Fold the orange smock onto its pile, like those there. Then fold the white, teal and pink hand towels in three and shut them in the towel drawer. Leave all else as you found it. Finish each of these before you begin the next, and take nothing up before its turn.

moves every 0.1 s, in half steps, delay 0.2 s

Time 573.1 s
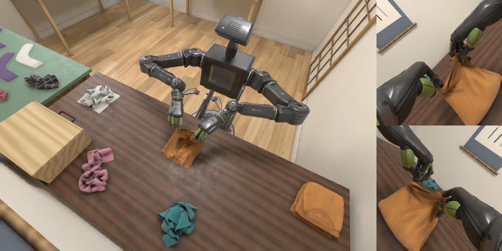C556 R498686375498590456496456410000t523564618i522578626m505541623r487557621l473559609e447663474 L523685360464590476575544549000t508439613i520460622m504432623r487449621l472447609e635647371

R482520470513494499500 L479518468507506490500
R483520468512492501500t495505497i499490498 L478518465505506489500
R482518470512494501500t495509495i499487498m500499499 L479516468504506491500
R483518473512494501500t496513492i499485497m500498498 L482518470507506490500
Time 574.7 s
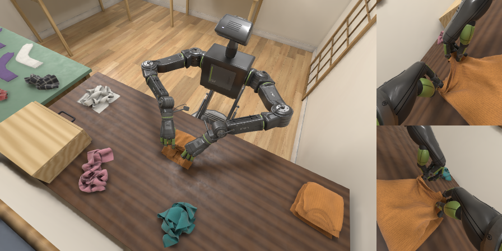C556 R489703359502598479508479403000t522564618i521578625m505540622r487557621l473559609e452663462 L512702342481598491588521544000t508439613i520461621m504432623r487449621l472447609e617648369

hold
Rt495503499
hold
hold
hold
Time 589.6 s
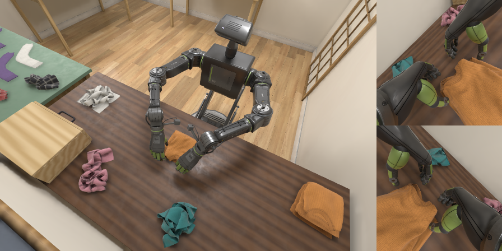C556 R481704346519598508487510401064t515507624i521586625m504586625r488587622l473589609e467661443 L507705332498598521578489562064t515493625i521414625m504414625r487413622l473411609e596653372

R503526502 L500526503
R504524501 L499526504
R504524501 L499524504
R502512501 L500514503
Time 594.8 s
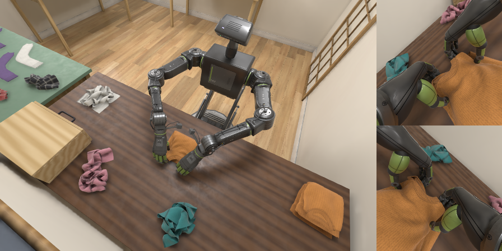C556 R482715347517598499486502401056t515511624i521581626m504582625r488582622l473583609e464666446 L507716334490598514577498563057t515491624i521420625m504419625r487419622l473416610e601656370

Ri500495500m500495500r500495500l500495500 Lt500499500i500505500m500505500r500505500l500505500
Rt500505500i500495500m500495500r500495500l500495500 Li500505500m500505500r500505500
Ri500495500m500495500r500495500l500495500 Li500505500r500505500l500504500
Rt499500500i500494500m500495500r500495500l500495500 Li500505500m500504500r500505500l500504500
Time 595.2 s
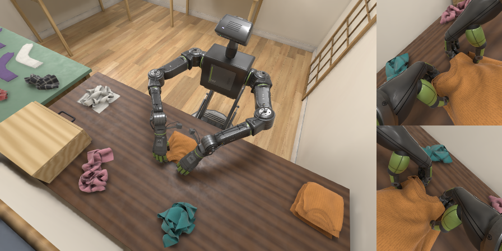C556 R482715347518598499486502401047t516513624i521575626m504577625r488575622l473576609e464666446 L507716334490598515577498563051t515491624i521426625m504425625r487425622l473422609e601656370

R500504503i500495500m500496500r500495500l500495500 Li500505500m500504500r500505500l500505500
Ri500494500m500496500r500495500l500495500 Li500505500m500504500r500505500
Ri500494500m500496500r500495500l500495500 Li500505500m500504500r500505500l500505500
R502504504i500494500m500496500r500495500l500495500 Li500505500m500504500r500505500l500505500
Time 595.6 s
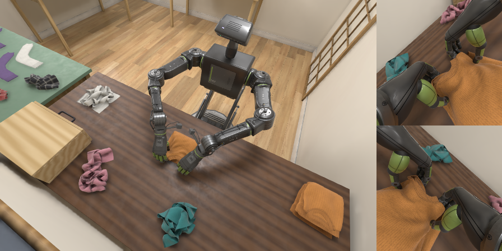C556 R482715347518598499486502401042t515513624i521568626m504572625r488569622l472570609e464666446 L507716334490598515577498563045t515491624i521432625m504430625r487431622l473427609e601656370

Ri500494500m500496501r500495500l500495500 Li500505500m500504500r500505500l500505500
R500506503i500494500m500496501r500495500l500495500 Li500506500m500504500r500505500l500505500
Ri500494500m500496500r500495500l500495500 Li500506500m500504500r500505500l500505500
R500506503i500494500m500495500r500495500l500495500 Li500506499m500504500r500505500l500505500
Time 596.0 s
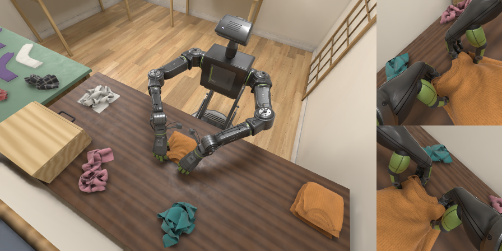C556 R482715347518598499486502401036t515514624i521561626m504567625r488563622l472564609e463666447 L507716334490598515577498563040t515491624i521438626m504434625r487437622l473432609e601656370

Ri500493500m500495500r500495500l500495500 L500506503i500506499m500504500r500505500l500505500
Ri500493499m500495500r500495500l500495500 Li500506500m500504500r500505500l500505500
Ri500492499m500495500r500495500l500495500 L502504501m500504500r500505500l500505500
Ri500493498m500495500r500495500l500495500 Li500505500m500504500r500505500l500505500
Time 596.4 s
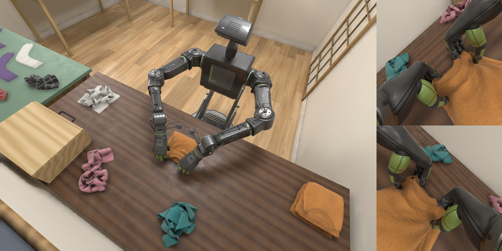C556 R482715347518598499486502401031t515513624i521555626m504562625r488558622l472559609e464667446 L507716334490598515577498563035t515491624i521444625m504438625r487443622l472438609e601656370

Ri500494499m500495500r500495500l500494500 Li500506499m500504500r500506500l500505500
Rm499496500r500495500l500494500 Li500506499m500505500r500506500l500505500
Rm499496500r500495500 Li500505499m500505500r500505500l500505500
Rm500496500 Lm500505500l500506500
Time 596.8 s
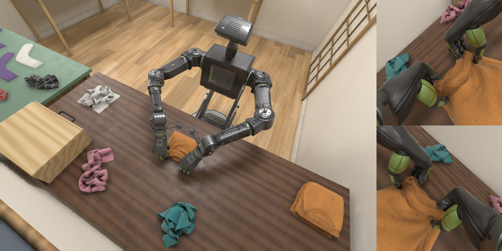C556 R482715347518598499486502401023t515514624i521548625m504556625r488551622l472551610e464667446 L507716334490598515577498563029t515491624i521450625m504444625r487450622l472445609e601656370

Rm500496500 Lm500505500
Rm500495500 Lm500505500
Rm500496500 Lm500505500
Ri500502501m500496500 Lt501481499i499505498m500502499
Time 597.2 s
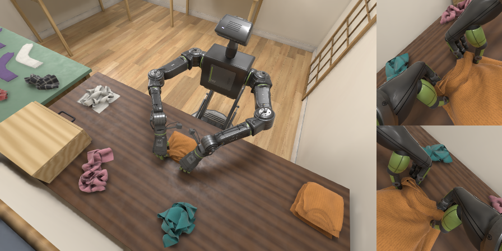C556 R482715347518598499486502401021t515514624i521547625m504551625r488548622l472549609e464667446 L507716334490598515577498563025t515491624i521453625m504449625r487453622l472450609e601656370

Rt501525496i499494497m501497498 L502506501t502464493i498513494m500505496
Rt503541489i498485493m501494496 Lt504450485i497520489m501509494
Rt505551480i497478488m501491494 Lt504455482i497518489m501511494
Rt504540482i497480489m501491495 L500504500t504461483m501510496
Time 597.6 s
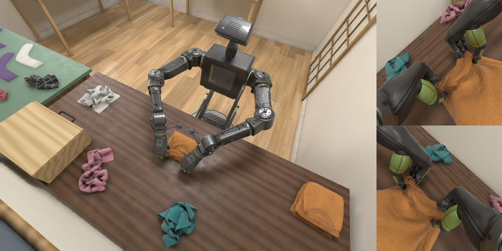C556 R482715347518598500486502401009t516522624i521545624m504547624r488548622l472549609e464667446 L507716334490598515577498563005t516475623i521457623m504453623r487453622l472451609e601656370

R502506501t504539482m501490496 Lt504461482m500510496
Rt504539481m501490496 Lt504460482
Rt504541480 L502504501t504460481
Lt504459481
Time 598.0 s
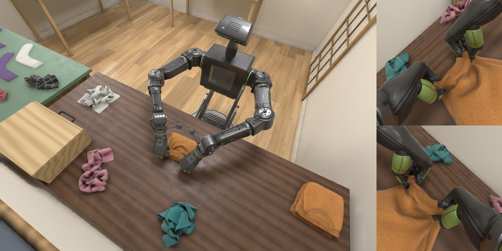C556 R482715347518598499486502401000t516530623i521546624m503544623r488547622l472549609e464667446 L507716334490598514577498563001t516472623i521455624m504456624r487453622l472451609e601657370

R500504503
Rt504541480 Lm501510494
Rm501491494
hold
Rt504541479
hold
R500506500
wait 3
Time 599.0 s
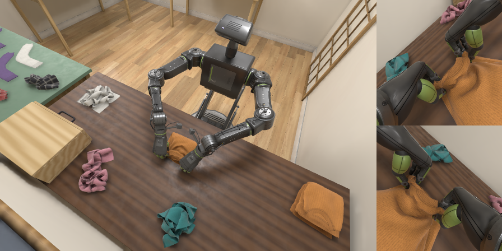C556 R482715347518598499486502401000t516531623i521546624m504545624r488547622l472549609e464667446 L507716334490598514577498563001t516470623i521454624m504455624r487453622l472451609e601657370

R500504503
hold
hold
hold
hold
hold
R502506501
hold
hold
hold
hold
R500504503
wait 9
R500494503 L503494502
R501484506498500499500 L504484505497500500500
R503476507497498498500 L505476506496500499500
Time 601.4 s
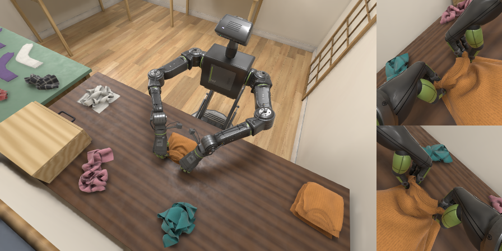C556 R482715347518598500486502401000t517531623i521547625m504545624r488547622l472549609e463666447 L507716334490598514577498563001t516470623i521454624m504455624r487453622l472451609e601656370

R504472508497498498500 L507470507496500499500
R506472509497498498500 L506468509496500499500
R505472511498500496500 L507470507496498499500
R503470512496500495500 L507470510496500499500
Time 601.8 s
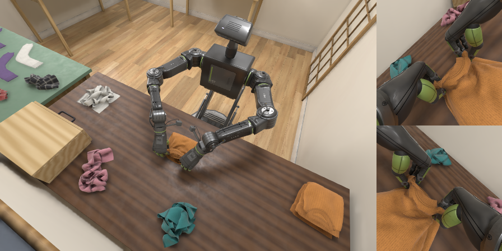C556 R483710348519598498487500401000t517532623i521547625m504545624r488547622l472549609e462665449 L508711335491599511577500563000t516470623i521454624m504455624r487453622l472451609e603652370

R505468513496500495500 L508470513494500498500
R507468515495498494500 L508468516493500500500
R508468516495498494500 L508468516493500500500e511470505
R508468516495500494500 L508468516493500500500
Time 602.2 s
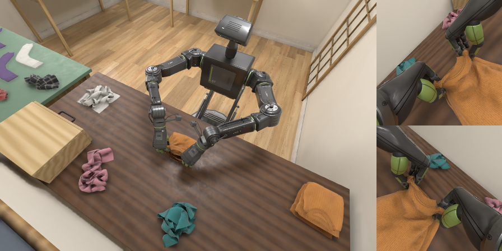C556 R484705350523597495487498401000t517532623i521547625m504545624r488547622l472549609e460664451 L509705337491599508577502564000t516470623i521454624m504455624r487453622l472451609e605649370

R508468513496500495500 L508468516493500500500
R506480509 L507480510
R502492504498500499500
hold
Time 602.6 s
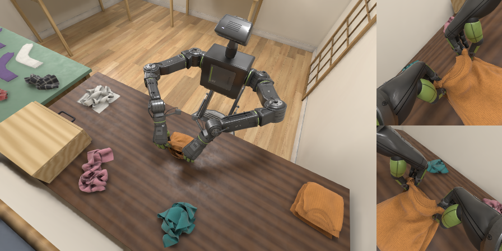C556 R485698353527596492488495401000t517532623i521547625m504545624r488547622l472549609e457662455 L511699340491600502577505564000t516470623i521454624m504455624r487453622l472451609e608642371

hold
hold
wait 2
R508480513498500499500 L506480512494498498500
R513464524496498495500e488484521 L513464524490498497500
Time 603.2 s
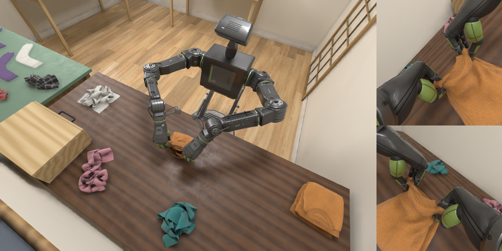C556 R485698353527596492487495401000t517532623i521547625m504545624r488547622l472549609e457662455 L511699339491600502577505564000t516470623i521454624m504455624r487453622l472451609e608642371

R513454529493498493500 L515454530490500497500
R515456528496498492500 L515456530490500497500
R514458525496498492500 L515458528490500497500
R516460526496498492500 L515460528490500497500
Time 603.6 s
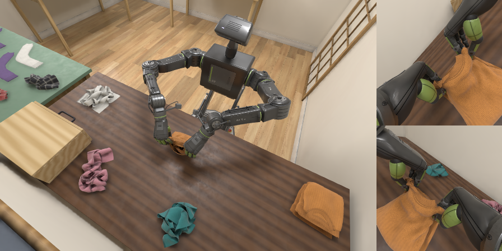C556 R487692357530595489488492401000t517532623i521547625m504545624r488547622l472549609e454660459 L513693343493600497577508564000t516470623i521454624m504455624r487453622l472451609e611637373

R515464528496498492500 L515464528492498497500
R515464528496498492500 L513464529492498497500e508468516
R513464529497498493500 L516466529491500496500
R516466529497498493500 L516468529491500496500
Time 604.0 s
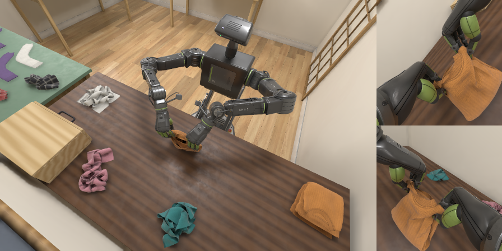C556 R491684362535593487489490401000t517532623i521547625m504545624r488547622l472549609e452658464 L515685349495599489576511564000t516470623i521454624m504455624r487453622l472451609e614631375

R516466526496498492500 L515466528491498496500
R514466525499498492500 L514466525491498496500
R510462520499496492500 L511462523493500495500
R508460516499496494500e499486504 L510460517493500495500
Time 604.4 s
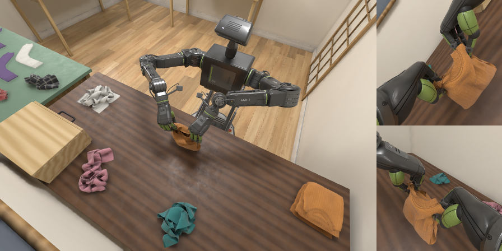C556 R494676368541590484490487401000t517532623i521547625m504545624r488547622l472549609e449657469 L519677355498598481576514563000t516470623i521454624m504455624r487453622l472451609e616623379

R508458513499496494500e500484503 L508458516495500494500
R506456512500498493500e502482501 L508456513495500494500
R505458511500498493500 L506456512495500494500
R506458509499496494500 L506460512495500497500
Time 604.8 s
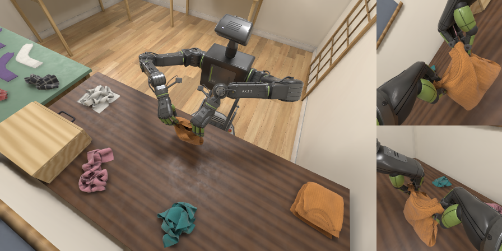C556 R496668372546588485492487401000t517532623i521547625m504545624r488547622l472549609e449654471 L521669358502597477577514563000t516470623i521454624m504455624r487453622l472451609e616618382

R505474506 L504474508497500498500
hold
hold
hold
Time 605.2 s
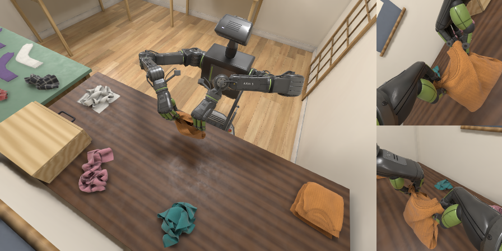C556 R497661373549586486493488401000t517532623i521547625m504545624r488547622l472549609e449653470 L521662360504596474577513562000t516470623i521454624m504455624r487453622l472451609e616616384

hold
hold
hold
hold
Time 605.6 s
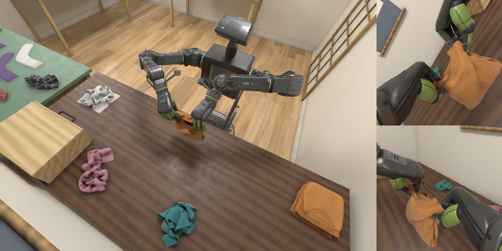C556 R496661373549586486493488401000t517532623i521547625m504545624r488547622l472549609e449653470 L521662360504596474577513563000t516470623i521454624m504455624r487453622l472451609e616616384

hold
hold
hold
hold
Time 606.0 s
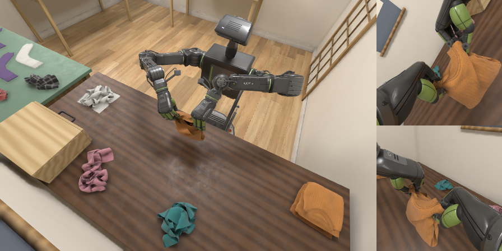C556 R496661373549586486493488401000t517532623i521547625m504545624r488547622l472549609e449653470 L521662360504596474577513563000t516470623i521454624m504455624r487453622l472451609e616616384

hold
hold
hold
hold
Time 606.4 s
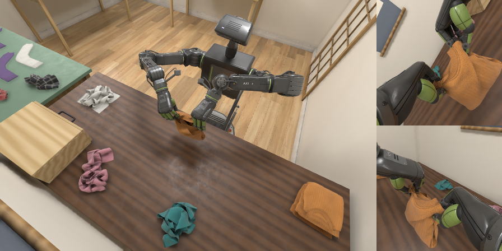C556 R496662373549586486493488401000t517532623i521547625m504545624r488547622l472549609e449653470 L521662360504596474577513563000t516470623i521454624m504455624r487453622l472451609e616616384

hold
hold
hold
hold
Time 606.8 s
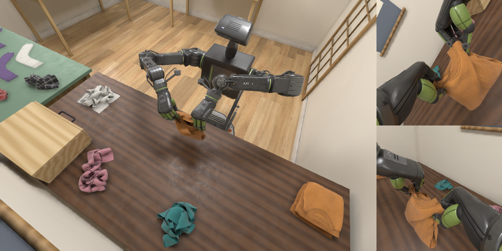C556 R496661373549586486493488401000t517532623i521547625m504545624r488547622l472549609e449653470 L521662360504596474577513563000t516470623i521454624m504455624r487453622l472451609e616616384

hold
hold
hold
hold
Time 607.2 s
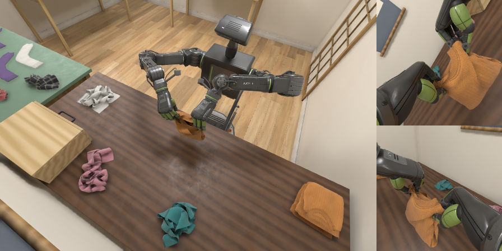C556 R496661373549586486493488401000t517532623i521547625m504545624r488547622l472549609e449653470 L521662360504596474577513563000t516470623i521454624m504455624r487453622l472451609e616616384

hold
hold
hold
hold
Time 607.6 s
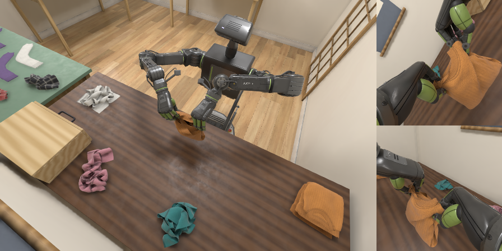C556 R496661373549586486493488401000t517532623i521547625m504545624r488547622l472549609e449653470 L521662360504596474577513563000t516470623i521454624m504455624r487453622l472451609e616616384

hold
hold
hold
hold
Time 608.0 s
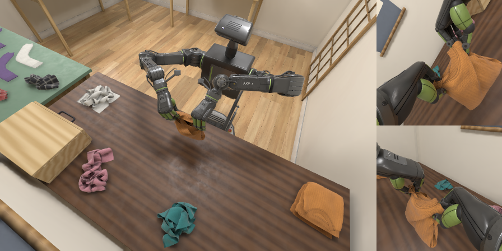C556 R496661373549586486493488401000t517532623i521547625m504545624r488547622l472549609e449653470 L521662360504596474577513563000t516470623i521454624m504455624r487453622l472451609e616616384

hold
hold
hold
hold
hold
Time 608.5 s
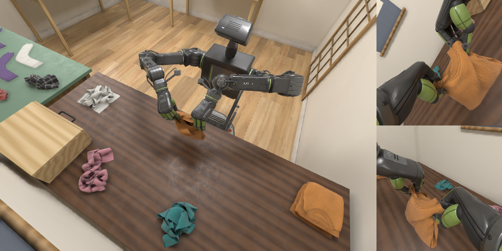C556 R496661373549586486493488401000t517532623i521547625m504545624r488547622l472549609e449653470 L521662360504596474577513563000t516470623i521454624m504455624r487453622l472451609e616616384

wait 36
B501501501
B504507508
B509516519
B515526530
B521536541
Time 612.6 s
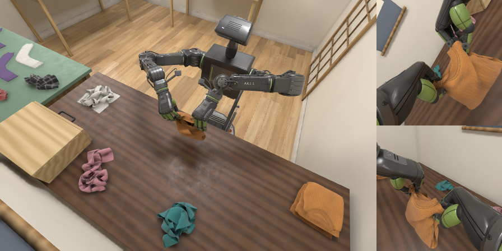C556 R500661369550586487495487401000t517532623i521547625m504545624r488547622l472549609e452653464 L525662357505596474575513564000t516470623i521454624m504455624r487453622l472451609e620616382

B525544550
B528551557
B530555562
B531557564
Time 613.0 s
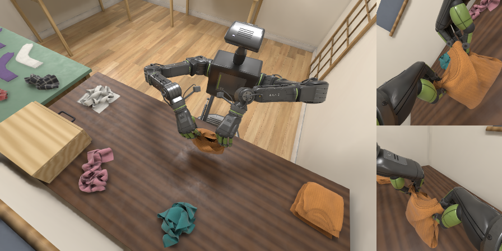C556 R530662341551586494510488401000t517532623i521547625m504545624r488547622l472549609e467652429 L557662332509596475565513575000t516470623i521454624m504455624r487453622l472451609e646616372

B531558566
R502496504 B530556563
B528553560
B526547554
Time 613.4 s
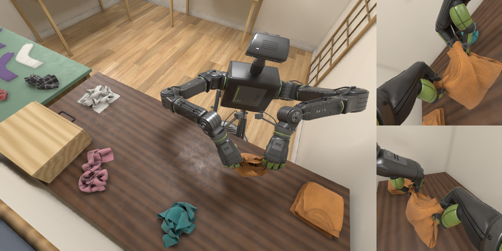C556 R569662315551586503527488404000t517532623i521547625m504545624r488547622l472549609e488653396 L597662310513597477552513585000t516470623i521454624m504455624r487453622l472451609e673616366

B522540547
B518532537
B513523526
B508513514
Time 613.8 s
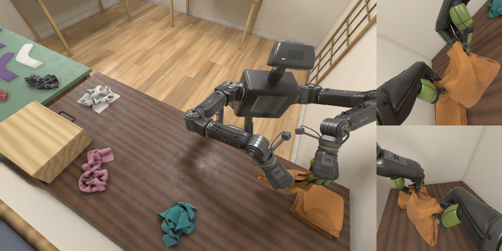C556 R611662296549586512542488410000t517532623i521547625m504545624r488547622l472549609e521652359 L639662297516597480537513592000t516469623i521453624m504455624r487453622l472451609e709616364

hold
hold
hold
hold
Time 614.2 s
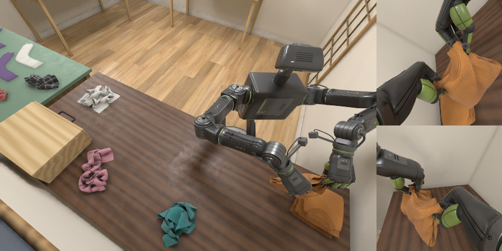C556 R616661294549586513544488411000t517532623i521547625m504545624r488547622l472549609e526653354 L645662296517596480534513593000t516469623i521453624m504455624r487453622l472451609e713616364

hold
hold
hold
hold
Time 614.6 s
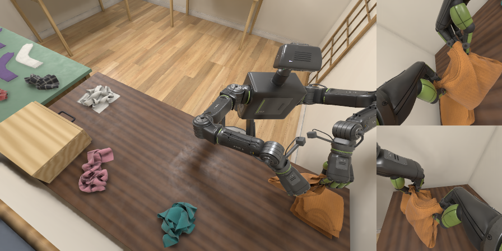C556 R616661294550586513544488411000t517532623i521547625m504545624r488547622l472549609e526653354 L645662295517596480534513593000t516469623i521453624m504455624r487453622l472451609e713616364

hold
hold
R502498501 L502498501
hold
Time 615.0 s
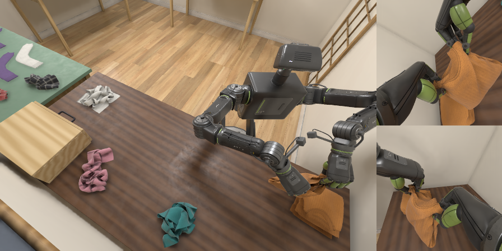C556 R616661294550586513544488411000t517532623i521547625m504545624r488547622l472549609e526653354 L645662295517596480534513593000t516469623i521453624m504455624r487453622l472451609e713616364

hold
hold
hold
hold
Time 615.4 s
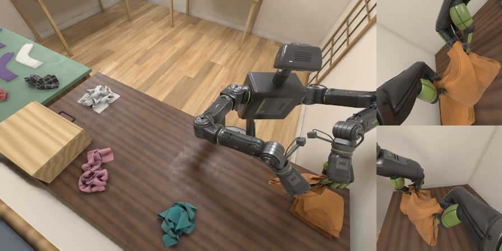C556 R616662294550586513544488411000t517532623i521547625m504545624r488547622l472549609e526653354 L645662295517596480534513593000t516469623i521453624m504455624r487453622l472451609e713616364

hold
hold
hold
hold
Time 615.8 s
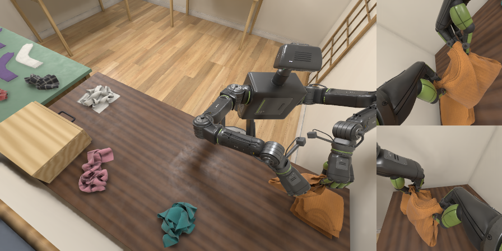C556 R616662294550586513544488411000t517532623i521547625m504545624r488547622l472549609e526653354 L645662295517596480534513593000t516469623i521453624m504455624r487453622l472451609e713616364

hold
hold
hold
hold
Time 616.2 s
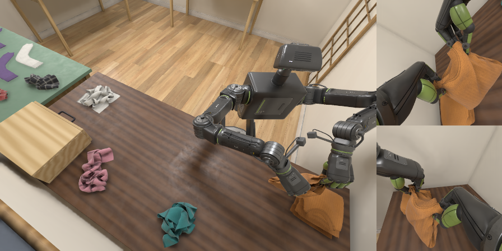C556 R616662294550586513544488411000t517532623i521547625m504545624r488547622l472549609e526653354 L645662295517596480534513593000t516469623i521453624m504455624r487453622l472451609e713616364

hold
hold
hold
hold
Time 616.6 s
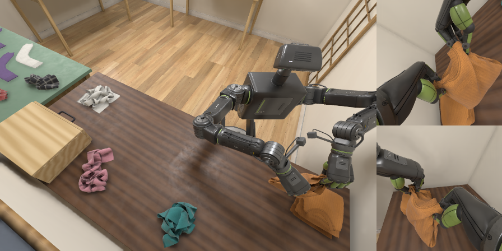C556 R616662294550586513544488411000t517532623i521547625m504545624r488547622l472549609e526653354 L645662295517596480534513593000t516469623i521453624m504455624r487453622l472451609e713616364

hold
hold
hold
hold
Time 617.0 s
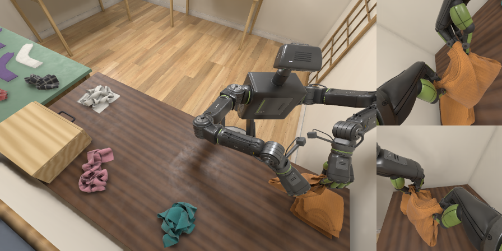C556 R616662294550586513544488411000t517532623i521547625m504545624r488547622l472549609e526653354 L645662295517596480534513593000t516469623i521453624m504455624r487453622l472451609e713616364

hold
hold
hold
hold
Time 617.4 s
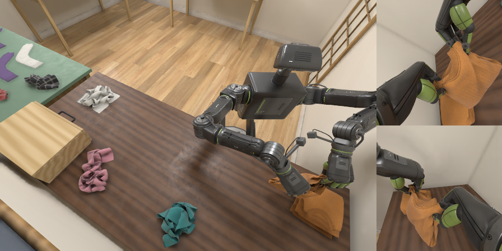C556 R616662294550586513544488411000t517532623i521547625m504545624r488547622l472549609e526653354 L645662295517596480534513593000t516469623i521453624m504455624r487453622l472451609e713616364

hold
hold
hold
hold
hold
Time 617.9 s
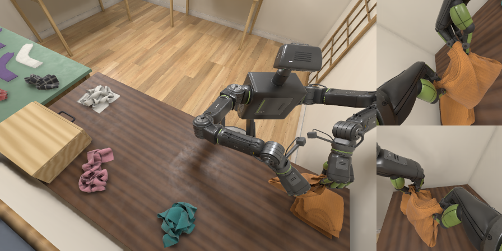C556 R616662294550586513544488411000t517532623i521547625m504545624r488547622l472549609e526653354 L645662295517596480534513593000t516469623i521453624m504455624r487453622l472451609e713616364

hold
hold
hold
hold
hold
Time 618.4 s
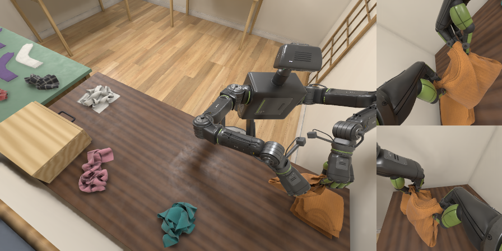C556 R616662294550586513544488411000t517532623i521548625m504545624r488547622l472549609e526653354 L645662295517596480534513593000t516469623i521453624m504455624r487453622l472451609e713616364

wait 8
R525498506500506500500 L524498497500506500500
R547498509500514500500 L546498494500514500500
R562496510500516500500 L557498492499518502500
R560496509500518500500 L557498492499518502500
R556498508500518500500 L555498492500516500500
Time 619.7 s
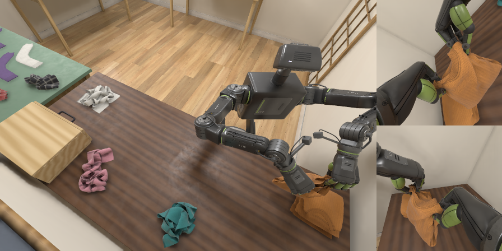C556 R625662295551586509537488408000t517532623i521548625m504545624r488547622l472549609e530650352 L652662294515596478542514590000t516469623i521453624m504455624r487453622l472451609e722620366

R555498510500518500500 L553498491500516500500e543522519
R555498510500516500500 L553496491500516500500
R555498510500516500500e542472486 L553496491500518500500
R556498508500518500500 L553498491500518500500
